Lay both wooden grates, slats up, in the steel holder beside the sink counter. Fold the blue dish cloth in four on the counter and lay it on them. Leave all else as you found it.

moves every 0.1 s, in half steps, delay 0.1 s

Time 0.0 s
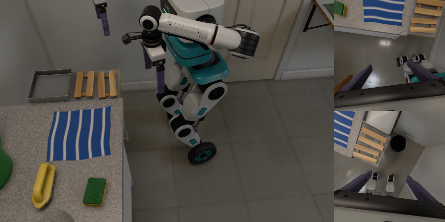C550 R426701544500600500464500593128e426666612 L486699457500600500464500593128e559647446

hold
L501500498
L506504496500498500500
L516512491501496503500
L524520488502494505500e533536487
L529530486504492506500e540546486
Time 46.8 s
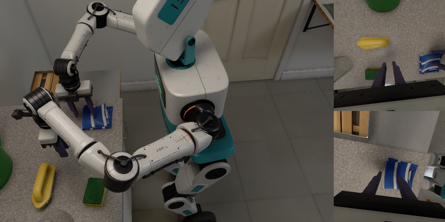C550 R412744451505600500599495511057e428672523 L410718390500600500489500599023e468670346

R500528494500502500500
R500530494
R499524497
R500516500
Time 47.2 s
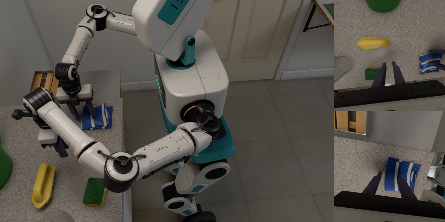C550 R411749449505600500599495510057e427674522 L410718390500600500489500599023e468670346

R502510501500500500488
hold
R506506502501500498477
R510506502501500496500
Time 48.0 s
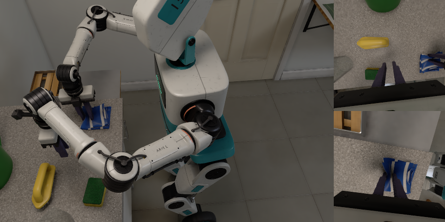C550 R414750450508600501599492510018e427675522 L410718390500600500489500599023e468670346

R514506501501500498492
R514506503500500500493
R514506503500500500495
R514506503
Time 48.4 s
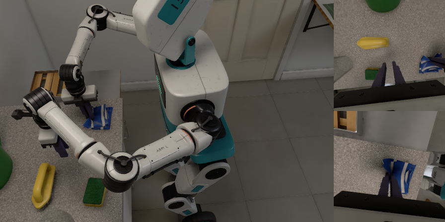C550 R417750450507600500599493510005e427675523 L410718390500600500489500599023e468670346

R510506502
R506504502
R506500502
R506486502500500504490
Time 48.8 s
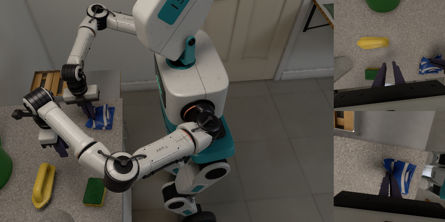C550 R418750450508600501599492510005e427675523 L410718390500600500489500599023e468670346

R506468500499500508500
R506460500498500510500
R506464500499500508500
R502480501500500506500
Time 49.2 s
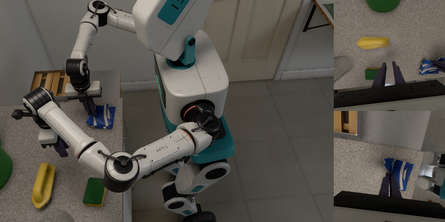C550 R420743450502600500600498510005e428671525 L410718390500600500489500599023e468670346

hold
hold
R504478500e505482498
R508454501
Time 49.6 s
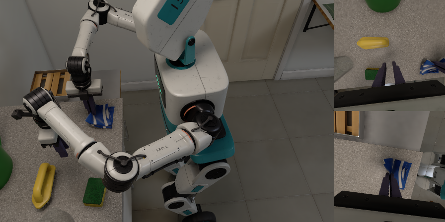C550 R420741451500600500600500510005e429669525 L410718390500600500489500599023e468670346

R510432502
R510422506
R498424523
R482434545
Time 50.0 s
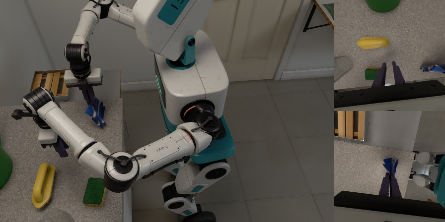C550 R422726452500600499600501510005e431663526 L410718390500600500489500599023e468670346

R464456563
R454478574
R447488580
R445490579e518506548
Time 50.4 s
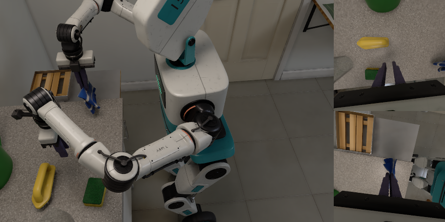C550 R414718466500600499600500510005e435661536 L410718390500600500489500599023e468670346

R447490580e518504542
R447490580e517508539
R447490580
R445492579502500501500
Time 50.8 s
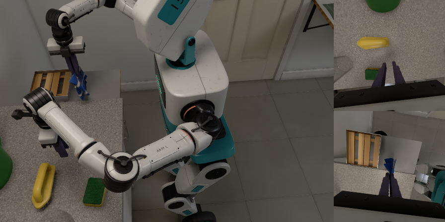C550 R403716481500600499600500510005e439663546 L410718390500600500489500599023e468670346

R444496572
R443502562
R443516536
R443526514
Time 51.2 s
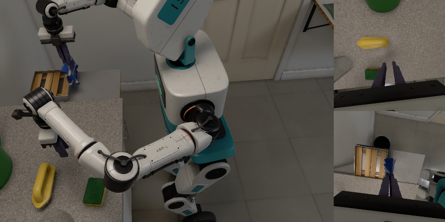C550 R390715498501600500600499510005e440666551 L410718390500600500489500599023e468670346

R447534498
R451536494
R453540494
R455540495
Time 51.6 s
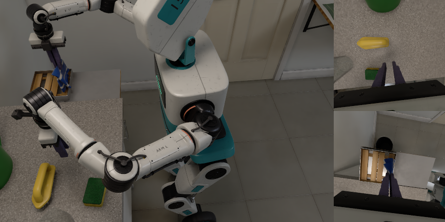C550 R378723498501600500600499510005e436669545 L410718390500600500489500599023e468670346

R455542495
R455542495
R457542496
R458540496500500504500
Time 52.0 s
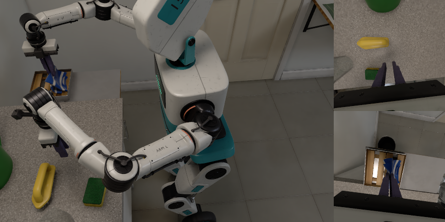C550 R368732497501600500600499510005e432673538 L410718390500600500489500599023e468670346

R458540496499500508500
R463538496499500508500
R467536496499500508500
R472530495500500506500
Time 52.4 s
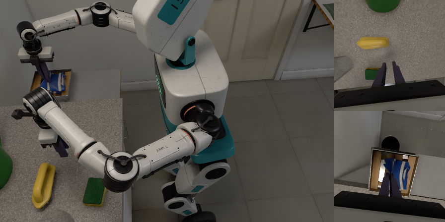C550 R360741496497600499599503510005e429677532 L410718390500600500489500599023e468670346

R483516500
R494506500
R500500500499500502500
hold
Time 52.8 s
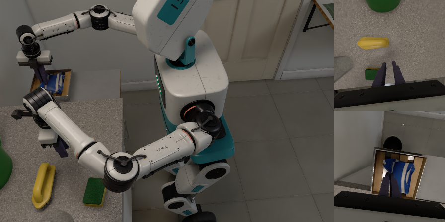C550 R357744496495600499599505510005e428679530 L410718390500600500489500599023e468670346

R500500500
R500500500500500500526
hold
R500500500
hold
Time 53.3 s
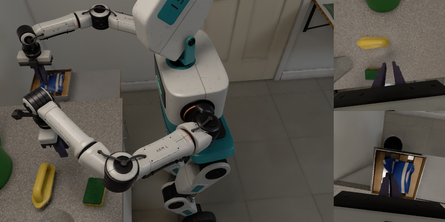C550 R357744496494600499599506510005e428679531 L410718390500600500489500599023e468670346

hold
hold
R496500499
R484494498500500504500
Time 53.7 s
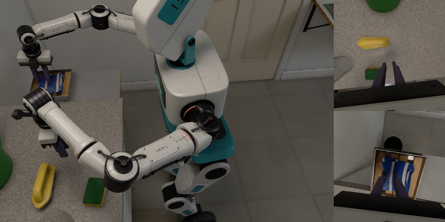C550 R357744496494600499599506510031e428679531 L410718390500600500489500599023e468670346

R471486497499500508500
R475468499499500508500
R490452498
R506438500501500498500
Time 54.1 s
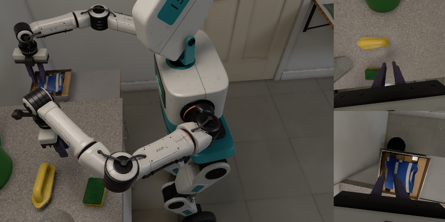C550 R353740496490599499599510510031e428678528 L410718390500600500489500599023e468670346

R523430502500500494508
R543434504501500492500
R564444506501500492521e523462546
R580456510500500494500
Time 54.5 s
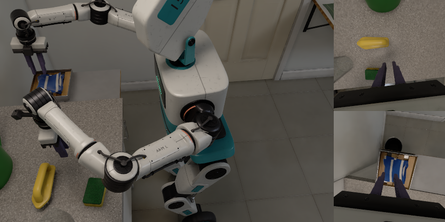C550 R359725496494600499599506510043e429672528 L410718390500600500489500599023e468670346

R593466511500500494513
R599472511500500494500
R597472510500500494511
R591472508500500494500
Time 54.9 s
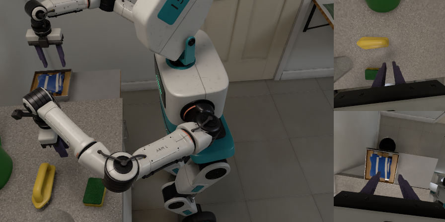C550 R379717498496600500599504510074e436667544 L410718390500600500489500599023e468670346

R585476508500500494505
R566482507
R545488505
R523494501
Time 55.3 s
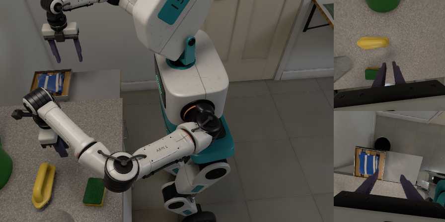C550 R395712500498600500599502510080e443666554 L410718390500600500489500599023e468670346

hold
hold
R500502500501500498500
hold
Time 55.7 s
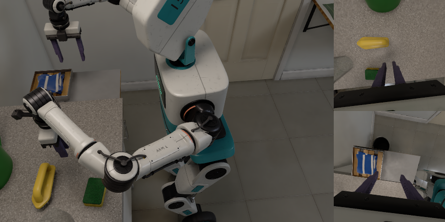C550 R397712500499600500599501510080e444665555 L410718390500600500489500599023e468670346

hold
hold
hold
hold
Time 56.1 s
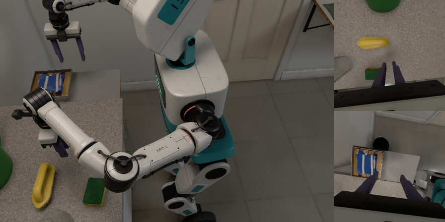C550 R397712500500600500599500510080e443665555 L410718390500600500489500599023e468670346

hold
hold
hold
hold
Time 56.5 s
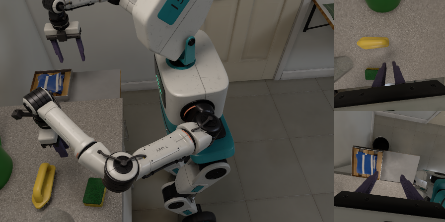C550 R397712500500600500599500510080e443665555 L410718390500600500489500599023e468670346

done
